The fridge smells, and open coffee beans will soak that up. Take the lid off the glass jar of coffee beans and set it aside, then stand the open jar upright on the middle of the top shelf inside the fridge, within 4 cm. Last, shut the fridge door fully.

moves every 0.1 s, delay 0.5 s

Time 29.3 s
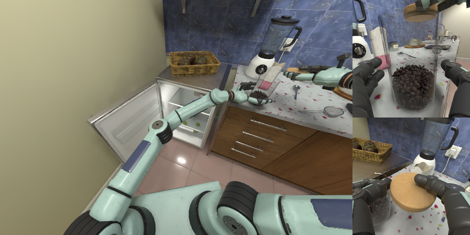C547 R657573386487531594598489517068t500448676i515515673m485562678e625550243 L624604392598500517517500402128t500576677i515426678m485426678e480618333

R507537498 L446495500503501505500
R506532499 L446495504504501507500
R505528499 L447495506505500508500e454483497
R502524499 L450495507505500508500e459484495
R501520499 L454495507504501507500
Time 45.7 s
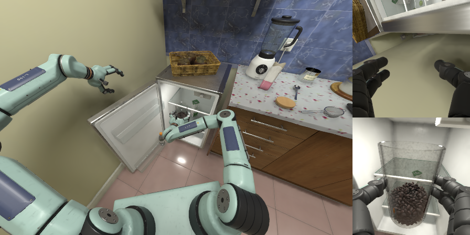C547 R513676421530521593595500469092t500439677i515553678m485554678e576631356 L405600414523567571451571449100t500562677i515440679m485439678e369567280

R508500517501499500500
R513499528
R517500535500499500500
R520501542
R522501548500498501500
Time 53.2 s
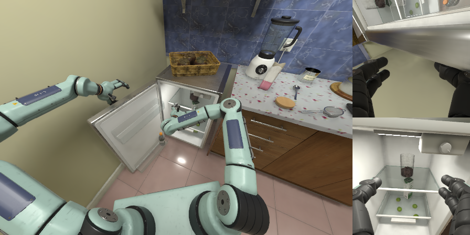C547 R521652419540521589591500459128t500424677i515574678m485574678e576599354 L411621409523567571451571449100t500562677i515440679m485439678e366569276

R525449492e527470474 L552500480501501499500
R530452491e531474471 L554499484
R534456491e534477468 L555499488501501499500
R540461490e538482465 L555499492501502499500
R543465489e539485462 L554499495
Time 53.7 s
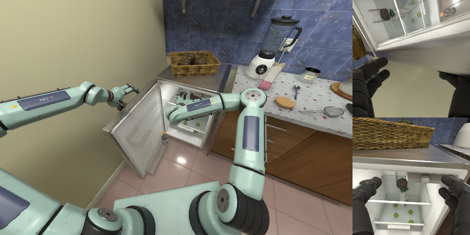C547 R531623415540521589591500459128t500424677i515574678m485574678e589580343 L434621396524565572450572452100t500562676i515440679m485439678e374556271

R543472490e533479457 L551499499500501499500
R541479491e525473452 L546500502501501499500
R538483491 L542500505
R538487490e523488458 L541500508501501500500
R539489491e525496462 L542499510501502500500
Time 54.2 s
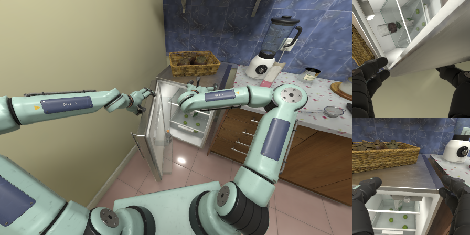C547 R549600410540522589591500459128t500424677i515574678m485574678e608569325 L462621389527564572450573454100t500562676i515440679m485439678e384551280

R539489491e527506465 L544499514501502499500
R539489491e529514469 L549499519502501499500
R538490492e527517472 L550500524502501499500
R534491493e524517476 L549499527502502499500t500497501
R528493494e519516480 L544500530
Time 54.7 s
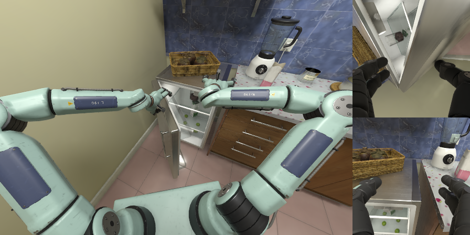C547 R570590405541521589591500459128t500424677i515574678m485574678e622560302 L486621392528563572449574456101t500563676i515440679m485439678e395554296

R523493495e515514484 L539499531502501499500
R514496496 L534499531502501499500t500498500
R505498498 L528499530502501499500
L523499527
R500500500 L519500525501501499500t500501500
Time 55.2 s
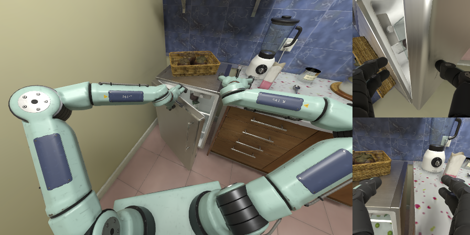C547 R589585401540522589591500459128t500424677i515574678m485574678e635569288 L511621403531561573449575459101t500563677i515440679m485439678e414561314

L515499522
L511500519501501499500
L508499514
L506500511
L504499506501500500500
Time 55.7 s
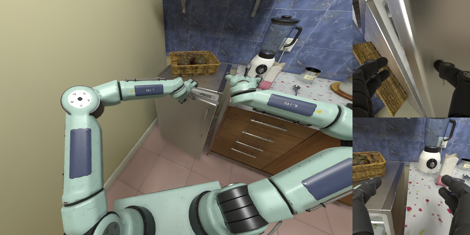C547 R594583400541521589591500458128t500424677i515574678m485574678e638571286 L527620418532560573449576460099t500561677i515440679m485439678e429569324

hold
R500500501
Lt500497500
hold
L498500499t500499500i500496500m500497500
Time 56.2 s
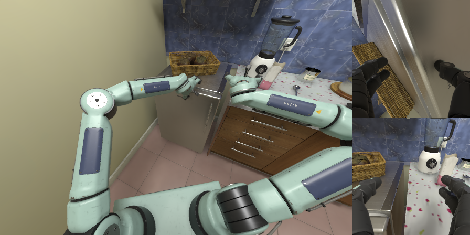C547 R594583400541521589591500458128t500424677i515574678m485574678e638571286 L532620427534559573449577461102t500564677i515440679m485439678e435572327

L495498491t500503500i500493500m500493500e489497498
L491496482t500509500i500490499m500490500e482493494
L487494474t500512500i500489499m500489500
L486494471t500511500i500490500m500491500
L487494470
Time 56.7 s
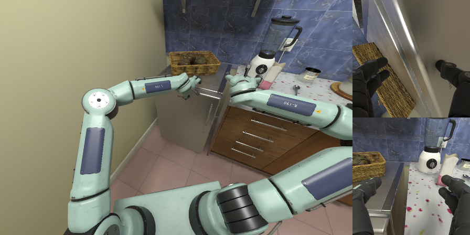C547 R594583400541521589591500458128t500424677i515574678m485574678e638571286 L532620427533559573448576461102t500564676i515440679m485439678e435572326

L487495472i500497500
L488495475t500501500
L489495478t500499500
L491496481t500499500
L493497486
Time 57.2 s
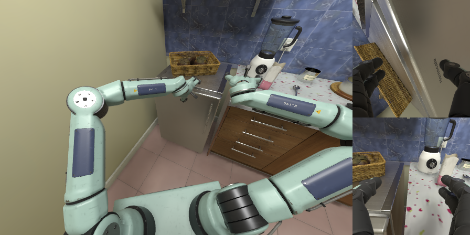C547 R594583400541521589591500458128t500424677i515574678m485574678e638571286 L527618415534558574449577462128t500576677i515426678m485426678e425566321

L497499492
hold
hold
hold
hold
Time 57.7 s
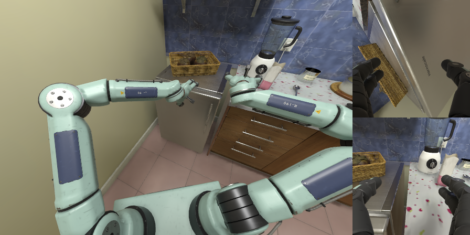C547 R594583400541521589591500458128t500424677i515574678m485574678e638571286 L521616403534558574449577462130t500577677i515424678m485425678e418559314

hold
hold
hold
hold
hold
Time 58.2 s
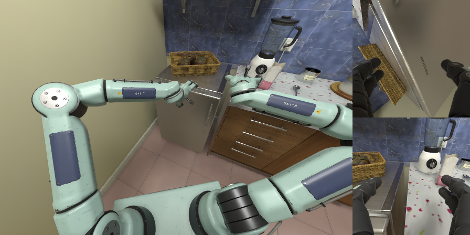C547 R594583400541521589591500458128t500424677i515574678m485574678e638571286 L521615402534559574449577462130t500577677i515424678m485425678e418559314

hold
hold
hold
hold
hold
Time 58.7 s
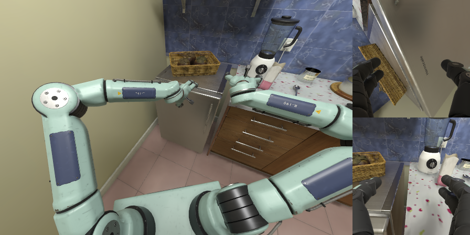C547 R594583400541521589591500458128t500424677i515574678m485574678e638571286 L521615402534559574449577462130t500577677i515424678m485425678e418559314

done
